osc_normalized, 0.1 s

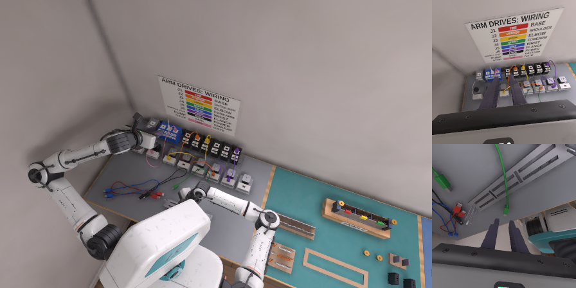R 272 128 72, -40 41 -82, -71 -71 -1, 27. L 494 272 430, 70 0 -72, 1 -100 0, 27. Base. Camera 54 -135 1274, 48 16 -86, 35 -93 3

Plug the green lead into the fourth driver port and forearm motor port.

[-0.001, 0.001, -0.014, 0.003, 0.008, -0.004, 0.58, 0.000, 0.000, 0.000, 0.000, 0.000, 0.000, 0.58, 0.000, 0.000, 0.000]
